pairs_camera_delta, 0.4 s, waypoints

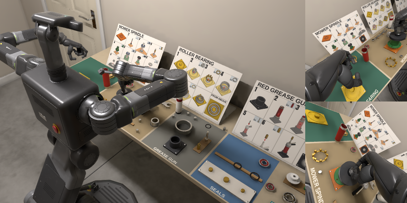R -155 -69 1469, 0 76 65, 7 -65 75, 6, tips 15 32 124, 15 61 126, 7 44 68, -10 40 59, -21 39 54. L -434 -248 1600, 17 91 38, -88 32 -36, 18, tips 17 -24 106, 17 -70 107, 6 -43 74, -10 -41 66, -21 -39 60. Base. Camera 1054, 0 -76 -65

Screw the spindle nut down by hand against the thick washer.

R: position x=+0 y=-1 z=+0 rotation rx=+0.0 ry=+39.5 rz=+33.8 grip=-6 thumb thumb_x=+1 thumb_y=+12 thumb_z=-3 index index_x=+2 index_y=-13 index_z=-4 middle middle_x=+0 middle_y=+0 middle_z=-4 ring ring_x=+0 ring_y=+1 ring_z=-2 little little_x=+0 little_y=+1 little_z=-2 | L: position x=+0 y=+0 z=+1 rotation rx=+0.1 ry=+0.0 rz=-0.1 grip=-1 thumb thumb_x=+0 thumb_y=-1 thumb_z=+0 index index_x=+0 index_y=+0 index_z=+0 middle middle_x=+0 middle_y=+0 middle_z=-1 ring ring_x=+0 ring_y=+0 ring_z=-1 little little_x=+0 little_y=+0 little_z=-1 | base forward=+0 left=+0 turn_left=+0.0
